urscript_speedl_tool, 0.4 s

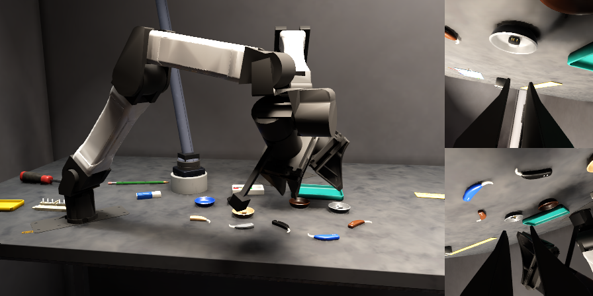R 122 221 679, 37 69 62, -80 -9 59, 24. L 265 262 855, 76 65 -10, 12 1 99, 19. Camera 321, 0 20 98, 100 0 0

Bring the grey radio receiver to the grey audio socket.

speedl(in_tool([0.000, 0.000, 0.000, 0.00, 0.01, -0.01]), a=5) # right
rq_move(174) # right
speedl(in_tool([0.006, -0.001, 0.005, -0.01, 0.00, 0.02]), a=5) # left
rq_move(191) # left
